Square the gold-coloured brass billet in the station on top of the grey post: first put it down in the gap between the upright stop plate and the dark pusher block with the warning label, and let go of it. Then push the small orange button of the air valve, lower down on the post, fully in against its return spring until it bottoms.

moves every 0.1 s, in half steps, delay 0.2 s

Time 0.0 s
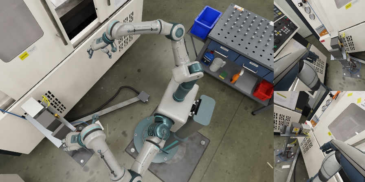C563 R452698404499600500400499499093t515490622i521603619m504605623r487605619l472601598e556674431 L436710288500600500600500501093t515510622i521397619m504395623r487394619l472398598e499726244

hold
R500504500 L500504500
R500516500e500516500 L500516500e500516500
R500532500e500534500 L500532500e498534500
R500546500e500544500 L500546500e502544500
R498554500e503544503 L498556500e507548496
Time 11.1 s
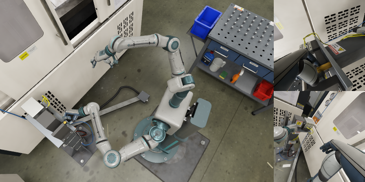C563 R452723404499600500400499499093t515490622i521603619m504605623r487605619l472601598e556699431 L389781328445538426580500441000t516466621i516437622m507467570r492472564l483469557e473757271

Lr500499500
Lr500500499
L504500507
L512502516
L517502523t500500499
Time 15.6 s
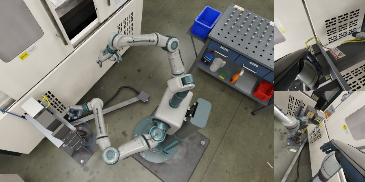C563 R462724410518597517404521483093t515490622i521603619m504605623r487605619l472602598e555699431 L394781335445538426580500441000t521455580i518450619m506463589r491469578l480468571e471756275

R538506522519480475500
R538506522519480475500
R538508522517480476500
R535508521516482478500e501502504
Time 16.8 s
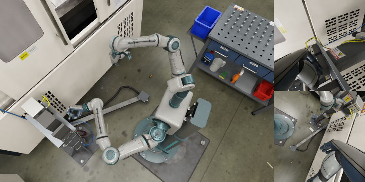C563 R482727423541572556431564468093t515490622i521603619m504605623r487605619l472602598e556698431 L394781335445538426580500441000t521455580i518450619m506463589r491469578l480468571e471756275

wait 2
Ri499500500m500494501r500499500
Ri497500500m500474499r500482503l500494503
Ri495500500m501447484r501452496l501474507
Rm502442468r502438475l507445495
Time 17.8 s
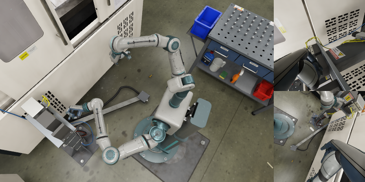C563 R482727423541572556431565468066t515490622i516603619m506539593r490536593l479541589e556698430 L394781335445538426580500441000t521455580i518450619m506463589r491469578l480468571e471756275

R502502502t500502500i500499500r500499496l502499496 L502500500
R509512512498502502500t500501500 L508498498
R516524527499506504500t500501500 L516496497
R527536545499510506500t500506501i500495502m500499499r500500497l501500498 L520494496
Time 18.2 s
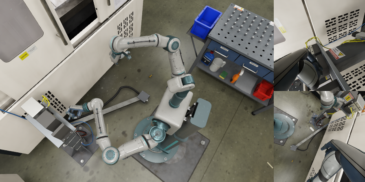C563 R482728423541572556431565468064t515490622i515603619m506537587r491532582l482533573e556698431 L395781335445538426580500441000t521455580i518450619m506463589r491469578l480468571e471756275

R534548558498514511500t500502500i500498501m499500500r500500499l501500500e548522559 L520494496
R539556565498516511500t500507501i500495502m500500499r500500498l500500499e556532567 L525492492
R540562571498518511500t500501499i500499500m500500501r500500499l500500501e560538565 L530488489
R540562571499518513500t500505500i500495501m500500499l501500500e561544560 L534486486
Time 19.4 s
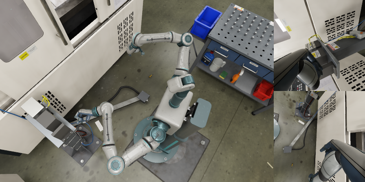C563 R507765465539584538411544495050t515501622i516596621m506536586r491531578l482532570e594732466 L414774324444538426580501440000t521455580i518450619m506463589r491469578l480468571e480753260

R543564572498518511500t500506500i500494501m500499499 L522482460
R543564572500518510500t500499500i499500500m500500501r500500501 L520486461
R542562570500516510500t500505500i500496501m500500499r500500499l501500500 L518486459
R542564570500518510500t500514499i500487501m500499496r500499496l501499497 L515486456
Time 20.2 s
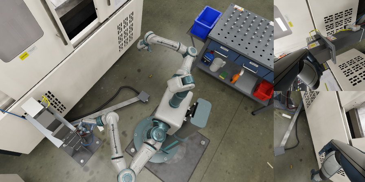C563 R525793496532591527406528519034t515511622i515585623m506535585r491531577l482532569e613770463 L422767306445538426580500440000t521455580i518450619m506463589r491469578l480468571e496756245

R542562570500518510500i500501500 L503490456
R542562570501518512500t500500499e513550475 L501490457
R542562570501516512500t500502500e511540477 L501490457
R542562570500516510500t500506500i500494501m500500499r500500498l501500499 L501492461
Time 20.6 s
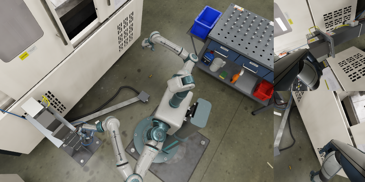C563 R533805510528593522407521530037t515509622i515586623m506536587r491531578l482532570e617778459 L423765298445537426580500440000t521455580i518450619m506463589r491469578l480468571e503758241

R545564572500518510500t500503500i500496500m500501500r500500499l500501500 L500492463
R543564572501518512500t500502500m500501500 L498492466
R543562572501518512500t500504500i500495500m500499499r500500499l501500500e504500499 L498494466
R543560572501518512500t500501500i500499500m500499500r500501500l501500501e501492504 L499496469
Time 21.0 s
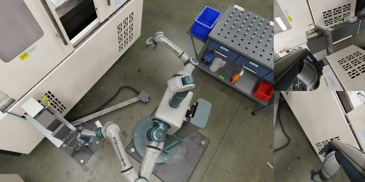C563 R542819526523596518410514542031t515513622i516581623m506536586r491531578l482532570e619785455 L423763289445537426580500440000t521455580i518450619m506463589r491469578l480468571e512760237

R542560570501518512500t500502500i500499500r500500499l501500500e496482511 L500496473
R537554565501516512500t501513498i501488499m500499497r500499497l501500498 L499496478
R534548558500514510500t500501500i499500500m500501500r500499500l500500501e485484516 L500496480
R525540550500512510500t500510498i500489499m500500498r500499498l500500499e484478518 L498496482
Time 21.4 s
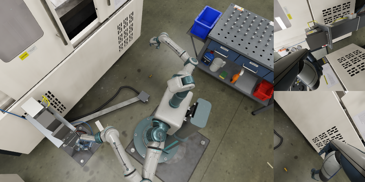C563 R553835543516598514416506555027t515516622i516579623m506536587r491532578l482532570e618783457 L423762282445537426580500440000t521455580i518450619m506463589r491469578l480468571e518763235

R522532542502510508500t499495501i499505500m500501502r500500501l500500502e484474520 L499496486
R518522533501506506500e485480516 L499498488
R512512524501504504500e486486511 L500498490
R505504513t500498500 L501498494
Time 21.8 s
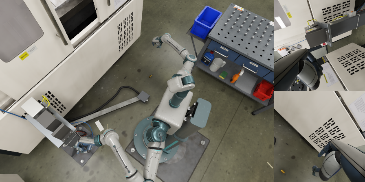C563 R558844553511599512421501561018t515521621i515573623m506536586r491531578l482532569e614778461 L423761278445537426580500440000t521455580i518450619m506463589r491469578l480468571e521764235

R503502503502502500500
hold
hold
hold
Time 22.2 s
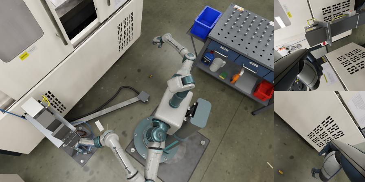C563 R560845555510599512422500562024t515518622i515577623m506537587r491531578l482532570e614777461 L423761277445537426580500440000t521455580i518450619m506463589r491469578l480468571e522765235

R498504500 L500504500
R498510500e498512500 L500512500e502506500
R500518500e500522500 L500522500e502518500
R500528500e502530500 L500528500e500528500
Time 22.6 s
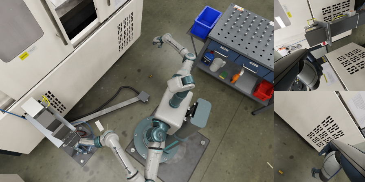C563 R559846555510599512422500562024t515518622i515577623m506537587r491531578l482532570e613778461 L423762277445537426580500440000t521455580i518450619m506463589r491469578l480468571e522765235

R500536500e500534500 L500532500e498536500
R500542500e498538500 L500542500e500538500
R500548500e496538501 L500548500e504536499
R500544500e498538500 L500544500e502536500
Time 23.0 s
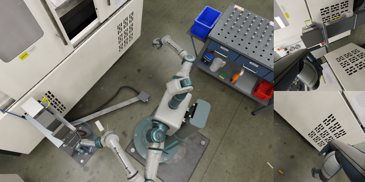C563 R559852555510599512422500562024t515518622i515577623m506537587r491531578l482532570e614784461 L423768277445537426580500440000t521455580i518450619m506463589r491469578l480468571e522770235

R500536500e500538500 L500538500e500538500
R500536500e500536500 L500536500e500536500
R500536500e500536500 L500534500e500536500
R500538502e500536500 L500538500e500536500
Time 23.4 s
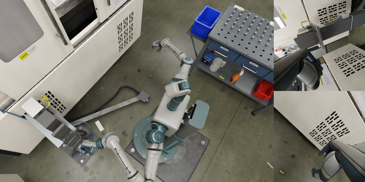C563 R559863555510599512422500562024t515518622i515577623m506537587r491531578l482532570e613794461 L423779277445537426580500440000t521455580i518450619m506463589r491469578l480468571e523780234

R500540500e500540500 L500542500e500540500
R500538500e500540500 L500538500e500540500
R500536500e500538500 L500534500e498538500
R500538500e500536500 L500538500e498538500
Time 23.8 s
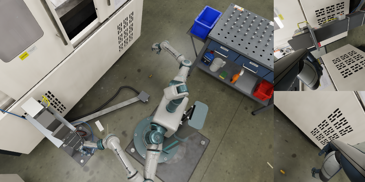C563 R559870555510599512422500562024t515518622i515577623m506537587r491531578l482532570e613801461 L423786277445537426580500440000t521455580i518450619m506463589r491469578l480468571e523787234

R500538500e500538500 L500538500e500538500
R500536500e500538500 L500538500e500538500
R500538500e500538500 L500538500e500538500
R500538500e500536500 L500538500e500536500
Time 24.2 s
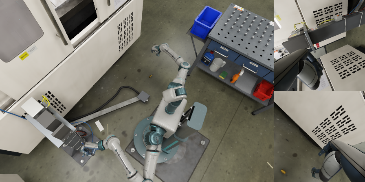C563 R559878555510599512422500562024t515518622i515577623m506537587r491531578l482532570e613809461 L423794277445537426580500440000t521455580i518450619m506463589r491469578l480468571e522795234

R500538500e500538500 L500538500e500538500
R500538500e500538500 L500538500e500538500
R500538500e500538500 L500538500e500536500
R500536500e500538500 L500538500e500538500
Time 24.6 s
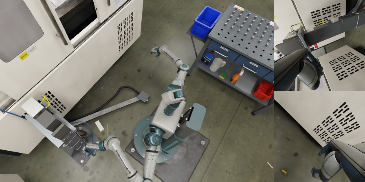C563 R559887555510599512422500562024t515518622i515577623m506537587r491531578l482532570e613817461 L423803277445537426580500440000t521455580i518450619m506463589r491469578l480468571e523803234

R500536500e500536500 L500536500e498538500
R500536500e500536500 L500536500e500536500
R500536500e500536500 L500536500e500536500
R500536500e500536500 L500534500e498536500
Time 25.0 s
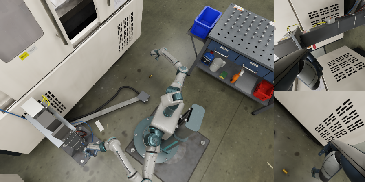C563 R559895555510599512422500562024t515518622i515577623m506537587r491531578l482532570e613825461 L423811277445537426580500440000t521455580i518450619m506463589r491469578l480468571e523812234

R500534500e500536500 L500534500e498536500
R500536500e500536500 L500536500e500536500
R500536500e500536500 L500536500e500534500
R500536500e500536500 L500536500e500536500
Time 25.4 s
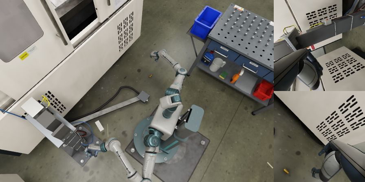C563 R559903555510599512422500562024t515518622i515577623m506537587r491531578l482532570e613833461 L423819277445537426580500440000t521455580i518450619m506463589r491469578l480468571e522820234

R500536500e500536500 L500536500e500536500
R500536500e500536500 L500536500e500536500
R500536500e500536500 L500536500e500536500
R500536500e500536500 L500536500e498536500
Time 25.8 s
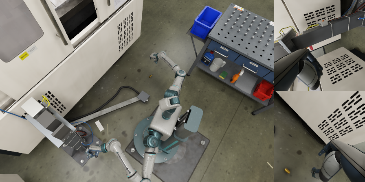C563 R559911555510599512422500562024t515518622i515577623m506537587r491531578l482532570e613841461 L423827277445537426580500440000t521455580i518450619m506463589r491469578l480468571e523827234

R500532500e500536500 L500532500e498536500
R500528500e502534500 L500528500e498534500
R500520500e504528499 L500520500e496530501
R500512500e502518500 L500512500e494518499
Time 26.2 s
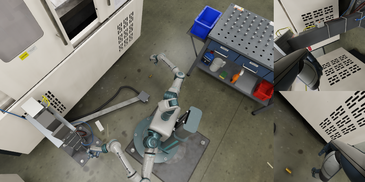C563 R560919555510599512422500562024t515518622i515577623m506537587r491531578l482532570e613851461 L423835277445537426580500440000t521455580i518450619m506463589r491469578l480468571e522837234

hold
hold
hold
hold
hold
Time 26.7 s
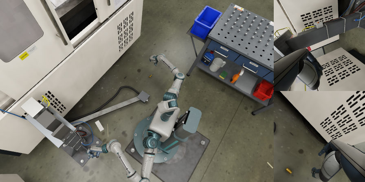C563 R559920555510599512422500562024t515518622i515577623m506537587r491531578l482532570e614853461 L423836277445537425580500440000t521455580i518450619m506463589r491469578l480468571e522840235

R500502500 L500502500
R500506500e500506500 L500506500e502506500
R500514500e500514500 L500514500e500514500
R500522500e500522500 L500522500e500522500
R500530500e500528500 L500530500e500530500
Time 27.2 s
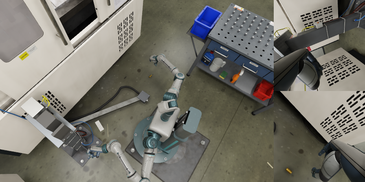C563 R560921555510599512422500562024t515518622i515577623m506537587r491531578l482532570e614853461 L423837277445537426580500440000t521455580i518450619m506463589r491469578l480468571e522840235

R500536500e500534500 L500536500e500536500
R500544500e498540500 L500544500e502540500
R500546500e496540501 L500546500e504538499
R500544500e498536500 L500542500e502534500
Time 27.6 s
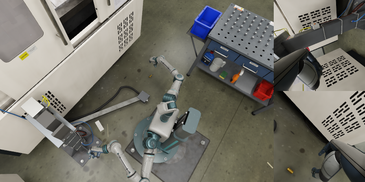C563 R559930555510599512422500562024t515518622i515577623m506537587r491531578l482532570e613862461 L423846277445537426580500440000t521455580i518450619m506463589r491469578l480468571e522848234

R500540500e500538500 L500538500e500536500
R500538500e500538500 L500538500e500540500
R500534500e500536500 L500536500e500536500
R500534500e500534500 L500536500e500534500
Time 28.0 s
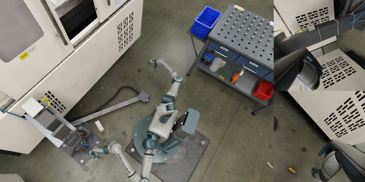C563 R560938555510599512422500562024t515518622i515577623m506537587r491531578l482532570e613868461 L423854277445537426580500440000t521455580i518450619m506463589r491469578l480468571e522854234

R500534500e500534500 L500534500e500534500
R500536500e500536500 L500536500e500536500
R500536500e500538500 L500536500e500536500
R500538500e500536500 L500538500e500536500
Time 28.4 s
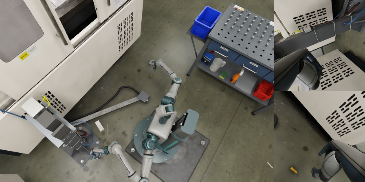C563 R559945555510599512422500562024t515518622i515577623m506537587r491531578l482532570e613876461 L423861277445537426580500440000t521455580i518450619m506463589r491469578l480468571e522862234

R500536500e500536500 L500536500e500536500
R500534500e500536500 L500534500e498536500
R500534500e500534500 L500534500e498536500
R500538500e500536500 L500538500e500536500
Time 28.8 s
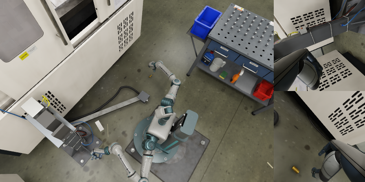C563 R559954555510599512422500562024t515518622i515577623m506537587r491531578l482532570e613886461 L423870277445537426580500440000t521455580i518450619m506463589r491469578l480468571e522872234

R500540500e500538500 L500540500e500538500
R500538500e500538500 L500538500e500538500
R500534500e500536500 L500534500e498536500
R500534500e500536500 L500534500e500534500
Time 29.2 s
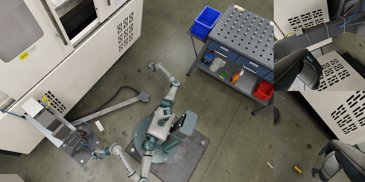C563 R559962555510599512422500562024t515518622i515577623m506537587r491531578l482532570e613892461 L423878277445537426580500440000t521455580i518450619m506463589r491469578l480468571e523878234

R500536500e500536500 L500536500e500536500
R500536500e500536500 L500536500e500536500
R500536500e500536500 L500536500e500536500
R500536500e500536500 L500536500e500536500
